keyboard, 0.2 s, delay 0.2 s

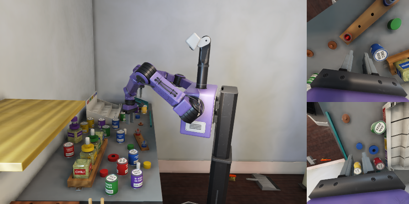R -107 427 1760, 0 100 0, -100 0 5, 27. L -137 514 1382, 0 100 -1, -57 0 -82, 31. Base. Camera 627, 1 26 97, 100 -4 0

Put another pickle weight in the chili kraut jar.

L> d14 f17 w30
